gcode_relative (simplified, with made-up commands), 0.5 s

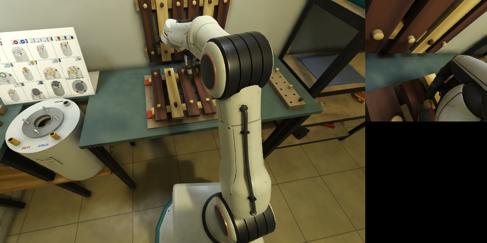R 727 50 48, -5 -13 -99, 69 -72 6, 9, tips 24 45 154, 25 88 156, 9 63 90, -14 61 80, -31 60 73. Camera 14 155 603, 58 -2 -82, -3 -100 0

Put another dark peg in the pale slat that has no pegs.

G91 G1 X0.5 Y0.5 Z23.7 A0.0 B0.0 C0.0 S10.1
M100 (thumb) -0.1 -0.1 0.9
M100 (index) 0.4 1.3 1.0
M100 (middle) -1.0 -0.3 8.2
M100 (ring) 0.1 -4.7 9.8
M100 (little) 1.0 -2.8 5.6
